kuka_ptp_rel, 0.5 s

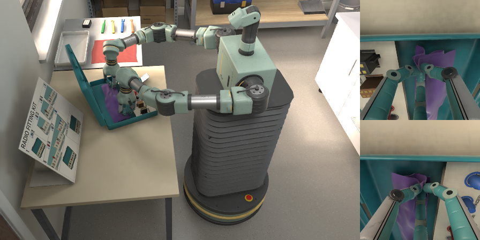R joints 80 38 -80 64 -131 101 11, 636 -321 27, 11 2 -99, -95 28 -10, 0, tips 0 -3 147, 9 10 147, -5 5 149. L joints 84 -8 -91 54 -131 102 74, 578 -94 26, 9 2 -100, 72 68 8, 0, tips 0 9 146, 1 -6 144, -8 -3 147. Torso joints 296. Base. Camera 562 1130 1259, -14 -67 -73, -98 20 2

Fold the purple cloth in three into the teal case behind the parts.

R: PTP_REL {A1 0.11, A2 -0.03, A3 -0.03, A4 0.29, A5 -0.06, A6 0.17, A7 0.24}
R: GRIP(15.0)
R: SET_thumb({thumb_x 0.0, thumb_y -1.2, thumb_z 1.1})
R: SET_middle({middle_x -0.2, middle_y 0.1, middle_z 1.1})
L: GRIP(6.3)
L: SET_thumb({thumb_x 0.0, thumb_y -0.5, thumb_z 0.2})
L: SET_index({index_x 0.2, index_y -1.4, index_z 1.6})
L: SET_middle({middle_x -1.2, middle_y -0.4, middle_z 2.1})
